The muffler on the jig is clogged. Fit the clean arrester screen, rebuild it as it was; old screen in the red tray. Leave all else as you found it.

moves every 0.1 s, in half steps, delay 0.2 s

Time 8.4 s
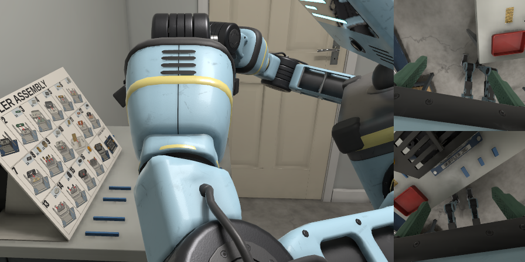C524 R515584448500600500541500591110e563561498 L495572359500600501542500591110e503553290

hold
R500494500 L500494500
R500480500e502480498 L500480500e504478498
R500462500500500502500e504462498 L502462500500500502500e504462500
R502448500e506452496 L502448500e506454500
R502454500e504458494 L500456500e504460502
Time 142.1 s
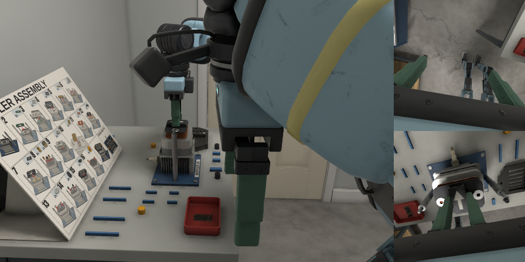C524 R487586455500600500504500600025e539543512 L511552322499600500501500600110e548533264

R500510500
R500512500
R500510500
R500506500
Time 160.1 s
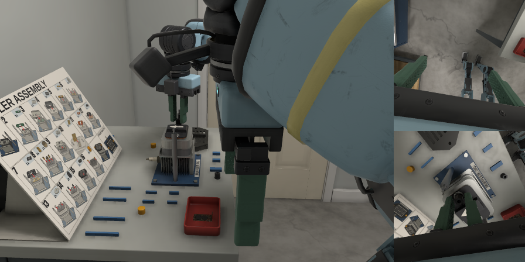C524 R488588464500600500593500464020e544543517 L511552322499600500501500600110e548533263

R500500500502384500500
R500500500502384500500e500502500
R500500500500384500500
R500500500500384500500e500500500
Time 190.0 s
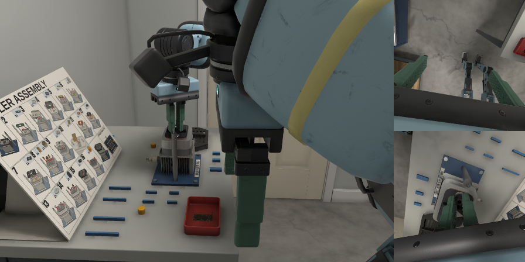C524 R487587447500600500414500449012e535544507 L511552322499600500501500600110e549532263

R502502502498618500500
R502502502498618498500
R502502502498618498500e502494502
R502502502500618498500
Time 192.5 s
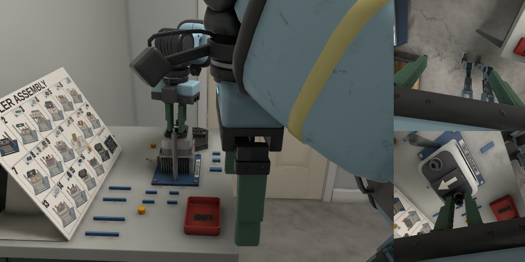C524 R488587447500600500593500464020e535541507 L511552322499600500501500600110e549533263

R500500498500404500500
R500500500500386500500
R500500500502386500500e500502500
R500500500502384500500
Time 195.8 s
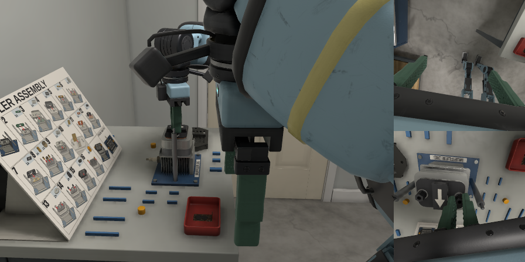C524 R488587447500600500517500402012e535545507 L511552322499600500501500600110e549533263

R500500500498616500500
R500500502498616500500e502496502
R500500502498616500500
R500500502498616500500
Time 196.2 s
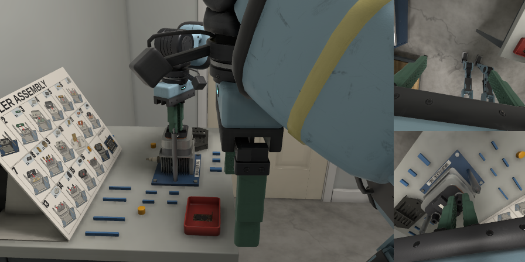C524 R488587447500600500438500422012e535545507 L510552322499600500501500600110e548533263

R500500502500614500500e500494500
R502500502500616500500
R502500502498616500500
R502500502498616498500
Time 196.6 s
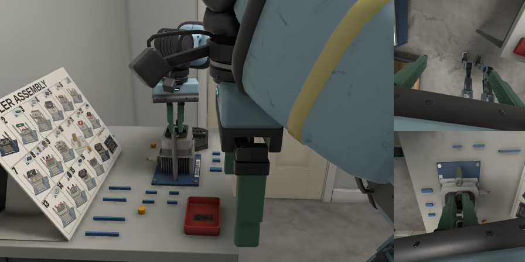C524 R487588447500600500401500485012e535544507 L510552322499600500501500600110e549533263

R502500502498616498500e502494502
R502500502500616498500
R502500502500616498500
R504500502500616500500
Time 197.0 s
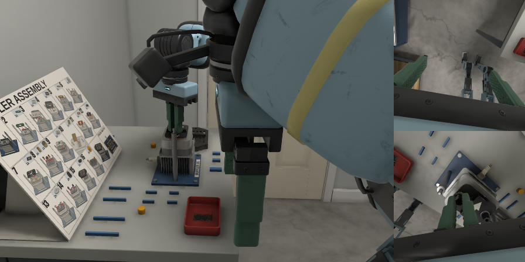C524 R487588447500600500431500573012e535543507 L510552322499600500501500600110e548533263

R504500502498616500500e502492502
R504500500498614498500
R504500500498614498500
R504500500498616498500
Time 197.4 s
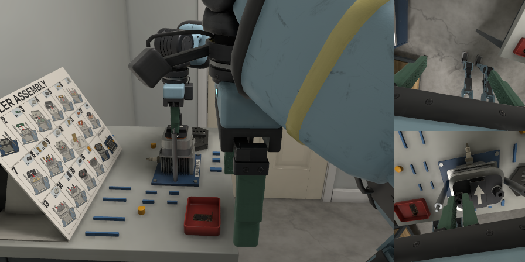C524 R487588447499600500510500599012e535543507 L510552322499600500501500600110e548533263

R504498500498616498500e502494502
R504498500498616498500
R502498500498614500500
R502498498498606500500e502496502
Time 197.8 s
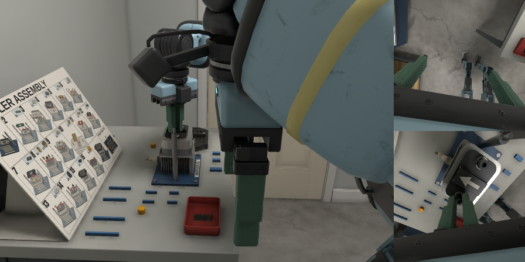C524 R487588447500600500582500558012e535542507 L510552322499600500501500600110e548533263

R502498498498594500500
R502498498498568500500
R502498498498542500514
R502498498500520500508
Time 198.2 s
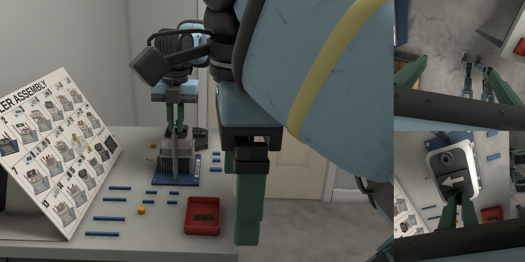C524 R487588447500600500599500483012e535541507 L510552322499600500501500600110e548533263

R500500500
hold
hold
hold
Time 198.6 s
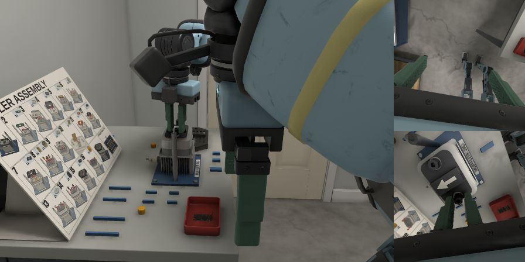C524 R488587447500600500593500464020e535541507 L511552322499600500501500600110e548533263

hold
hold
R500500500500452500500e502496502
R500500500500406500500
R500500500500388500500
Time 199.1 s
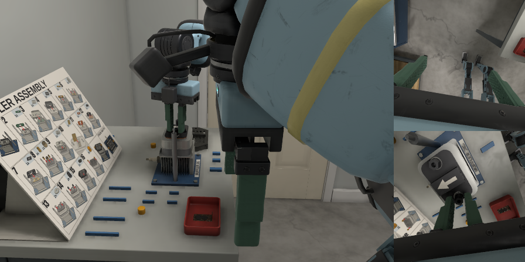C524 R488588447500600500593500464020e535541507 L511552322499600500501500600110e548533263

R500500500500386500500e500502500
R500500500502384500500
R500498500502384500500
R500500500502384500500
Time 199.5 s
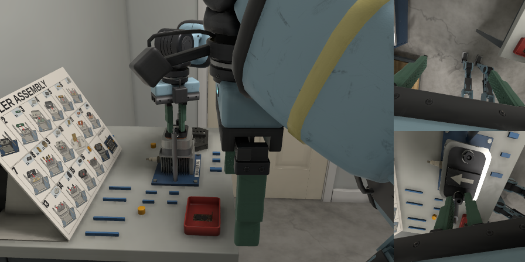C524 R487587447500600500588500548020e535542507 L510552322499600500501500600110e549533263

R500500500500384500500e500498500
R500502500500384500500
R500500500500386500500
R500500500502384500500
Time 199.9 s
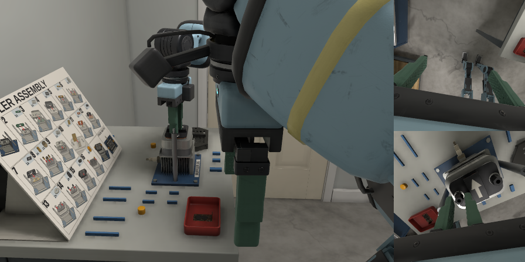C524 R488588447500600500521500598020e535542507 L510552322499600500501500600110e549533263

R500500500502384500500e500500500
R500500500500384500500
R500500500500384500500
R500500500500384500500e500502500
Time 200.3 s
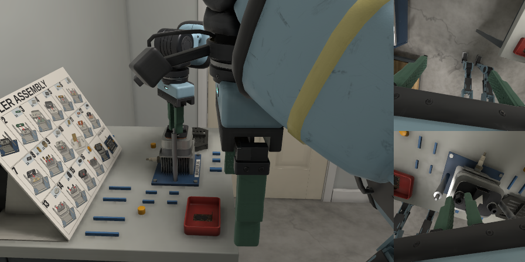C524 R488588447500600500440500580020e535543507 L510552322499600500501500600110e549533263

R500500500502386502500
R500500500502386502500
R500500500502384500500e500502500
R500498500500384500500
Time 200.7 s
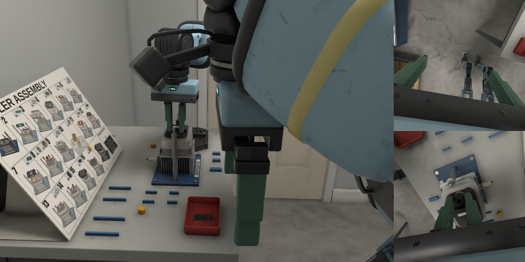C524 R488588447500600500400500507020e535544507 L510552322499600500501500600110e549532263

R500500500500386500500
R500502500502384500500e500500500
R500500500502384500500
R500500500500386500500
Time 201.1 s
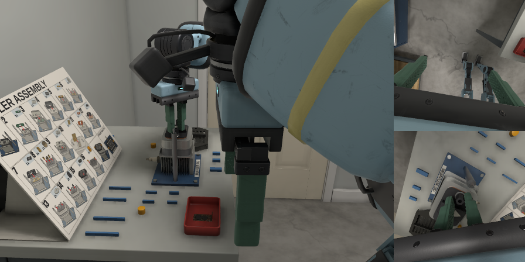C524 R488587447500600500422500438020e535545507 L511552322499600500501500600110e549532263

R500500500500384500500
R500500500500388502480e500496500
R500500500500422502500
R500500500500468500500
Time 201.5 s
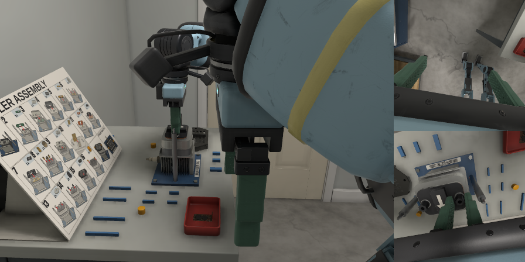C524 R488587447500600500507500400020e535545507 L510552322499600500501500600110e549532263

hold
hold
hold
R500500500500548500500
R500500500500596500500
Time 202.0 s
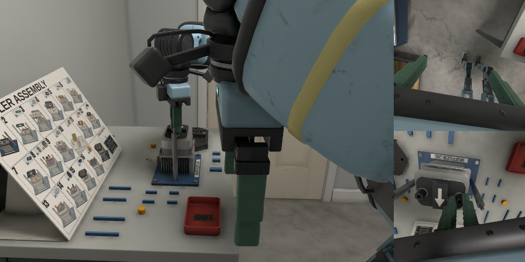C524 R488588447500600500531500405012e535545507 L510552322499600500501500600110e549533263

R500500500498614500500
R500500500498614500500e500494500
R500500500498616500500
R500500502500616500500
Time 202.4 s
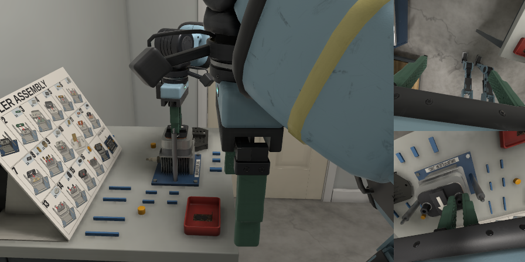C524 R488588447500600500475500403012e535545507 L511552322499600500501500600110e549533263

R500500502498616500500e500496500
R500500502498616500500
R500500502498616500500
R502498502500616498500e502496502
